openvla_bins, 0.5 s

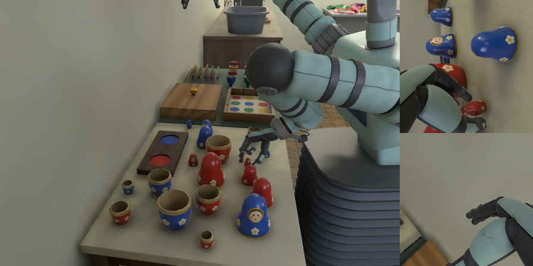R 4 -390 905, 1 87 49, -100 1 1, 81, tips 13 -10 103, 18 89 104, 3 90 105. L 137 81 846, -41 91 -2, 75 33 -57, 17, tips 12 -19 105, 13 -60 106, 5 -37 62. Base. Camera 508, -1 -87 -49

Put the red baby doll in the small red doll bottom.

128 128 128 128 128 128 255 128 128 128 128 128 128 128 128 128 127 123 125 177 149 88 55 128 128 128 128 128 128 128 128 128 128 128 128
